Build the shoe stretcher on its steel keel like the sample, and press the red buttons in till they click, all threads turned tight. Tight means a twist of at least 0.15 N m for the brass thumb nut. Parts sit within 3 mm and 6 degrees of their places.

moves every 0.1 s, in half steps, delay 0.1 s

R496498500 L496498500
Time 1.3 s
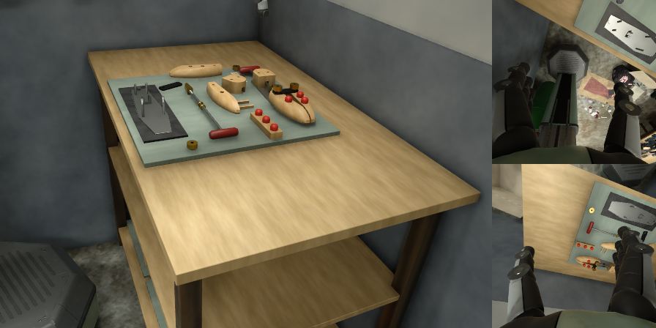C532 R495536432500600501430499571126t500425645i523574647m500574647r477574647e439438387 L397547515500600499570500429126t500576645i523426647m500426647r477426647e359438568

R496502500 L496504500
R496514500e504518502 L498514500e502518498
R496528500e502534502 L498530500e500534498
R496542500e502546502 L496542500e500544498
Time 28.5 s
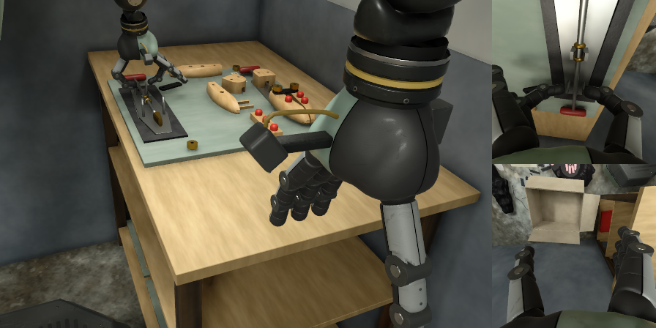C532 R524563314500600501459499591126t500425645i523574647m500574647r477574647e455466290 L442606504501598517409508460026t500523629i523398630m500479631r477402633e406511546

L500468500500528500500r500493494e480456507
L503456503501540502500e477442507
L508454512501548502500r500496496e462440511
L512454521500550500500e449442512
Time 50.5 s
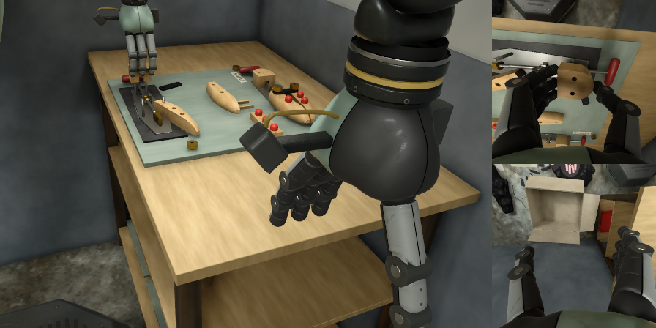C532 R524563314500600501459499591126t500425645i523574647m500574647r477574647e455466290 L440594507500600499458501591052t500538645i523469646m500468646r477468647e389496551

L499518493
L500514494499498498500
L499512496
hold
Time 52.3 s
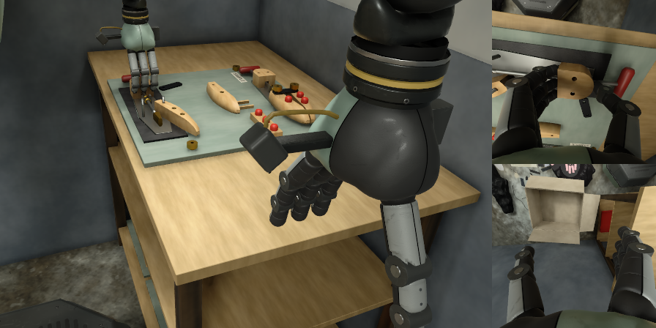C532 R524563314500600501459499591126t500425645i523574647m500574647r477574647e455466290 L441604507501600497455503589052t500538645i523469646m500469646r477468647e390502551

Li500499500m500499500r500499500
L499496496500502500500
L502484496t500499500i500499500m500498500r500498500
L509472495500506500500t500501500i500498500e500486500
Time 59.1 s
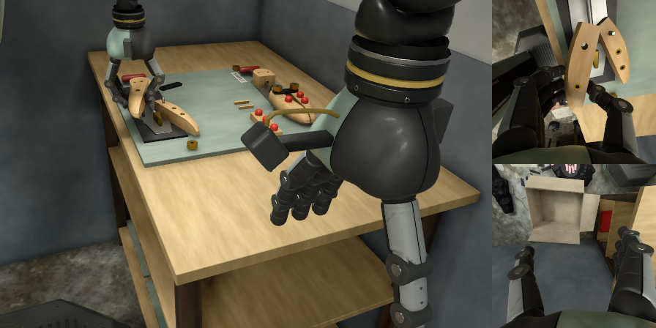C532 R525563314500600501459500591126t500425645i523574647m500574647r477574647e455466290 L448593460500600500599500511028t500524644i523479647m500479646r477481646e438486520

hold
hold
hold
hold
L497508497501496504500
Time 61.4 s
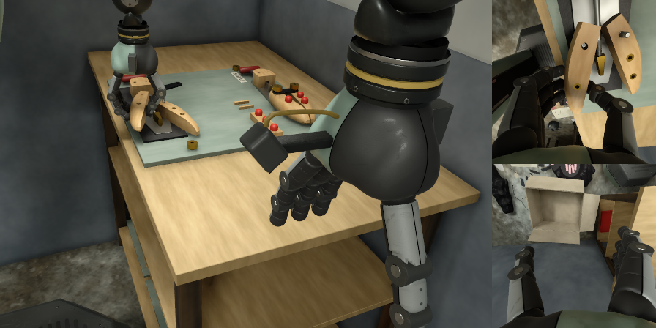C532 R525563314500600501459499591126t500425645i523574647m500574647r477574647e455466290 L448601460497600498599504513028t500524644i523479646m500479646r477481646e439493520

L497522497
L497526497501500502500
L498526494503500500500
L498522494
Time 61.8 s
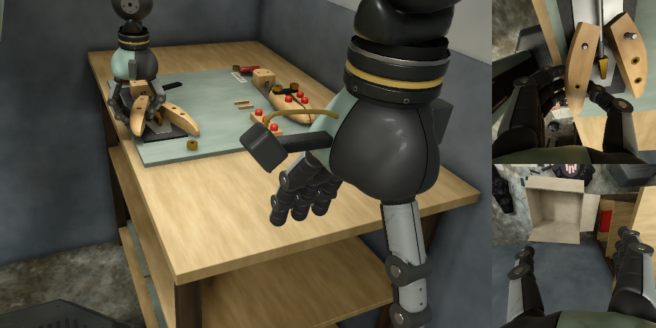C532 R525563314500600501459499591126t500425645i523574647m500574647r477574647e455466290 L448604460496600498599504513028t500524644i523479646m500479646r477481646e440496520

L498518494503500500500
L497510497
hold
hold
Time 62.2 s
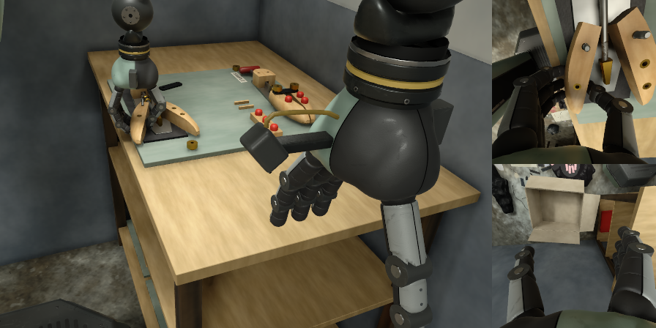C532 R525563314500600501459499591126t500425645i523574647m500574647r477574647e454466290 L448608460496600500599504513028t500524644i523479646m500479646r477481646e442498518

Lt500474490i500516495m500516495r500514495
L499500496t500491498i500505499m500506499r500505499
Lt500501500i500499500m500499500r500499500
L499498496
L500486497e488486513
L500474497t500500499i500499500m500499500r500499500
L499464496t500502500i500497500m500497500r500497500
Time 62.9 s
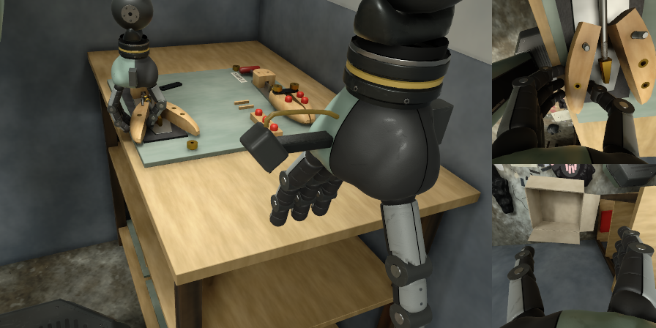C532 R525563314500600501459499591126t500425645i523574647m500574647r477574647e455466290 L448607460496600500599504513032t500527645i523477647m500477647r477479647e441497518

L497462497t500507500i500492500m500493500r500491500
L500460497t500510501i500490500m500490500r500488500
L502460499500498500500t500512501i500488500m500488500r500486500
L504460499502494499500t500513501i500488500m500488500r500487500
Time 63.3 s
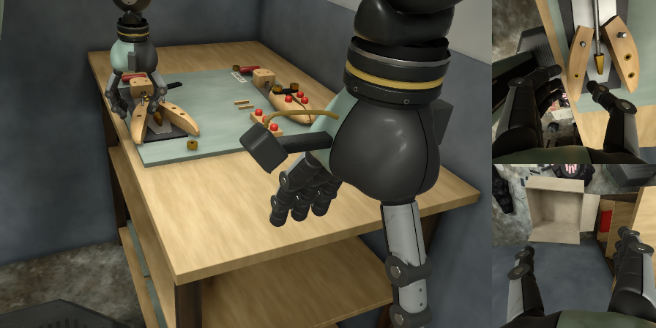C532 R524563314500600501459499591126t500425645i523574647m500574647r477574647e455466290 L448598460496600500599504513043t500531645i523471647m500471647r477472647e439490519

L508462501502492499500t500513500i500488500m500488500r500488500
L521484506502484499500t500513500i500488500m500488500r500488500
L528510511500478497500t500513500i500488500m500488500r500488500
L529534512500476497500t500513500i500488500m500489500r500488500
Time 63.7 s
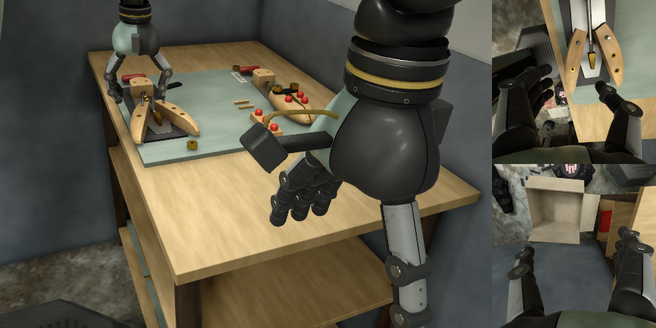C532 R524563314500600501459499591126t500425645i523574647m500574647r477574647e455466290 L451591461497600500598503520072t500546645i523456647m500456647r477457647e437485521

L528546511500478497500t500513500i500489500m500489500r500488500e498536513
L522550507500482497500t500513499i500489499m500489499r500489499
L515546503500486497500t500513499i500489499m500488499r500489499
L510542502500490497500t500512500i500489500m500488500r500489500
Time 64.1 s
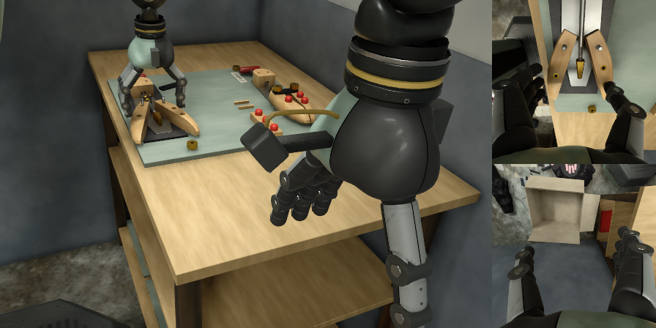C532 R525563314500600501459500591126t500425645i523574647m500574647r477574647e455466290 L457600464499600500593501536100t500560645i523442647m500443647r477442647e438491522

L503532500t500510500i500489500m500489500r500489500
L497522497t500506500i500491500m500492500r500491500
L499508496t500505499r500495500
Lt500502500m500498500r500498500
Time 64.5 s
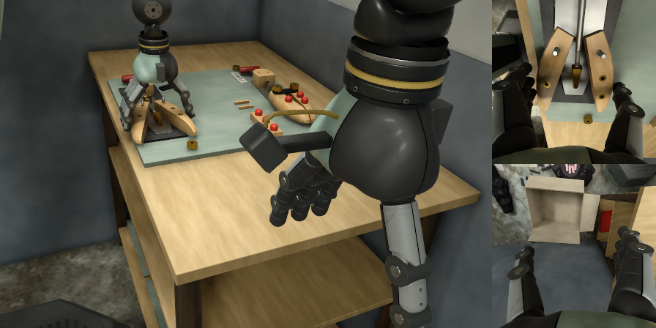C532 R524563314500600501459499591126t500425645i523574647m500574647r477574647e454466290 L459607465500600500592500540126t500574645i523428647m500428646r477427646e439497522

hold
Lt500496500i500502500m500502500r500503500
L499502496500498500500t500493500i500506500m500506500r500506500
L499504496500496500500t500491500i500509500m500509500r500509500
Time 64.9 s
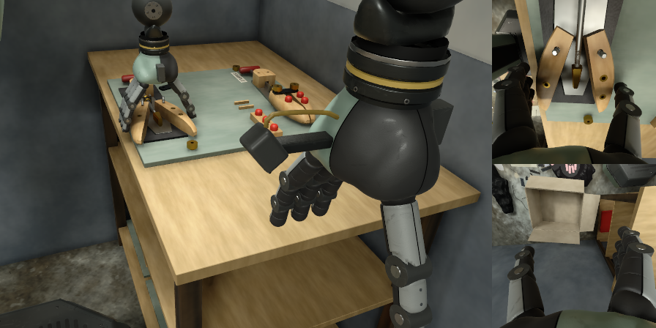C532 R524563314500600501459499591126t500425645i523574647m500574647r477574647e454466290 L459607465500600500592500540126t500575645i523426647m500427647r477426646e439497522

Lt500493500i500510500m500510500r500510500
L497504497t500503500i500510500m500510500r500500501
Li500510500m500510500r500496500
Li500510500m500499500r500496500
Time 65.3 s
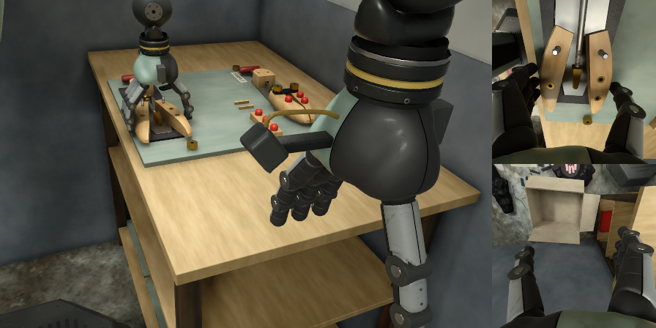C532 R525563314500600501459499591126t500425645i523574647m500574647r477574647e455466290 L459607465500600500591500541112t500568645i523439647m500439647r477435647e439497522

Li500511500
Lt500494501i500499500m500502500r500502500
Lt500489502i500498500m500506500r500504501
Lt500486502i500500501m500509500r500507501
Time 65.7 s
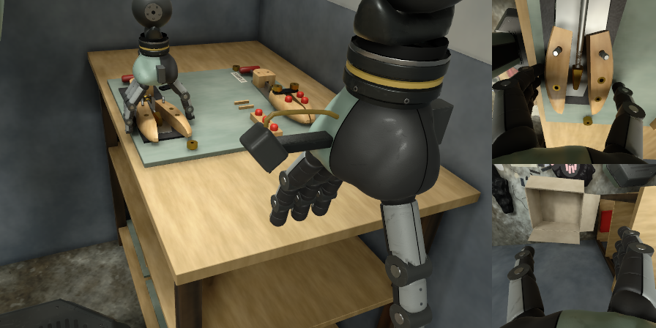C532 R525563314500600501459499591126t500425645i523574647m500574647r477574647e455466290 L459607465500600500591500541115t500572645i523448647m500440647r477432647e439498522

Lt500488502i500503500m500507500r500507501
Lt500491501i500505500m500506500r500506500
Lt500493500i500505500m500505500r500505500
Lt500493500i500505500m500506500r500504500
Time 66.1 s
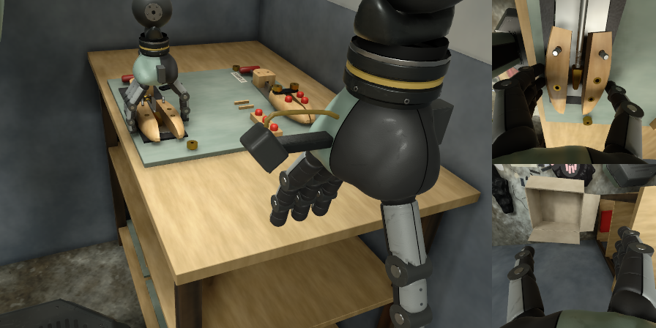C532 R525563314500600501459499591126t500425645i523574647m500574647r477574647e455466290 L459607465500600500591500541093t500559647i523449647m500448647r477440648e439498522

Lt500493499i500505500m500506500r500504500
Lt500494499i500506500m500506500r500505500
Lt500494499i500506500m500506500r500506500
Lt500494500i500506500m500506500r500506500
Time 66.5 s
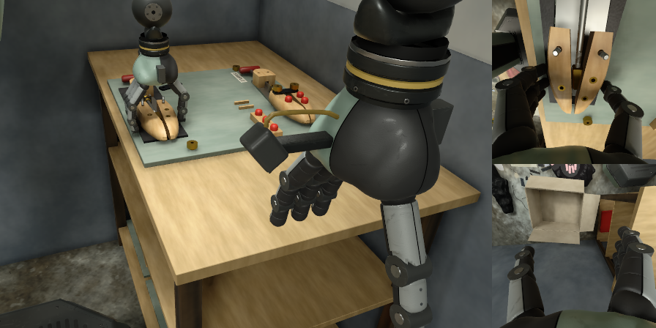C532 R525563314500600501459499591126t500425645i523574647m500574647r477574647e454466290 L459607465500600500591500541079t500552646i523454647m500455647r477445648e439498522

Lt500493499i500507499m500506499r500505499
Lm500506500r500504500
L500500497t500497500i500503500m500502500r500500501
L500498497t500501500i500499500m500499500r500497500
Lm500499500r500496500
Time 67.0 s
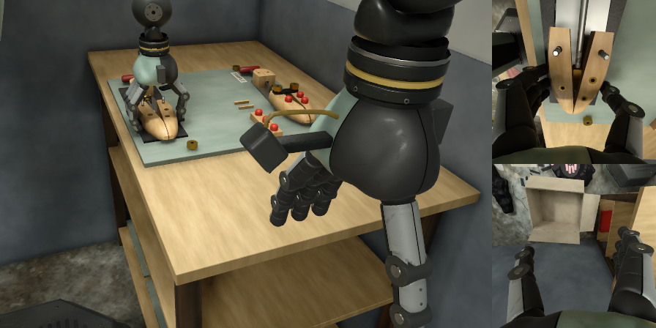C532 R525563314500600501459499591126t500425645i523574647m500574647r477574647e455466290 L459607465500600499591500542076t500550646i523455647m500456647r477451648e439498522

Lt500501500i500499500m500499500
L499490496t500502500i500499500m500499500r500497500
L499474496t500503500i500498500m500497500r500497500
L497454497t500504500i500496500m500496500r500496500
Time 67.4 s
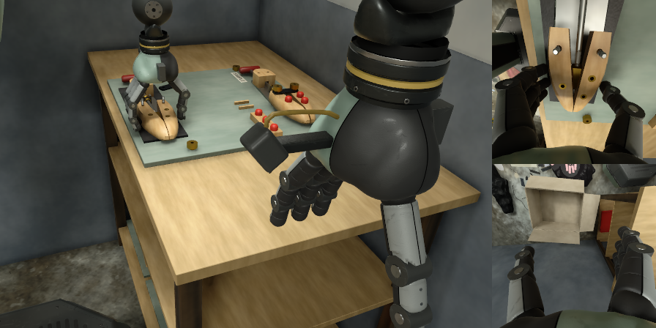C532 R525563314500600501459499591126t500425645i523574647m500574647r477574647e455466290 L459605465500600500591500541079t500552646i523453647m500455647r477447648e439497522

L497438497i500492500m500493500
L500440497m500492500r500498499e479460510
L499456496t500502499r500500499
L499478496501500502500
